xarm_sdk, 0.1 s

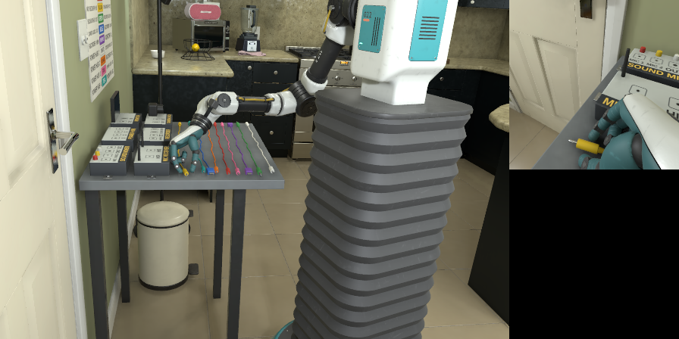R 453 -284 864, 6 56 -83, 99 -10 0, 10, tips 16 29 124, 15 64 125, 6 44 74, -10 40 66, -21 39 60. Base. Camera 844 941 1338, -42 -84 -34, -90 43 6
arm.set_servo_cartesian([453.3, -284.4, 864.4, 179.9, -34.3, 84.3])
arm.set_gripper_position(88)
arm.move_thumb(15.6, 28.9, 124.3)
arm.move_index(15.0, 64.0, 125.4)
arm.move_middle(6.3, 43.6, 74.5)
arm.move_ring(-9.6, 40.0, 65.9)
arm.move_little(-20.8, 39.1, 59.9)
base.move(0.0, 0.0, 0.0)

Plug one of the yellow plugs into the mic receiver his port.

arm.set_servo_cartesian([453.6, -285.0, 861.3, 180.4, -34.1, 84.1])
arm.set_gripper_position(21)
arm.move_thumb(14.6, 33.8, 124.2)
arm.move_index(15.0, 59.1, 125.4)
arm.move_middle(6.2, 43.6, 74.6)
arm.move_ring(-9.7, 40.1, 65.6)
arm.move_little(-20.6, 39.1, 60.1)
base.move(0.1, 0.1, 0.0)
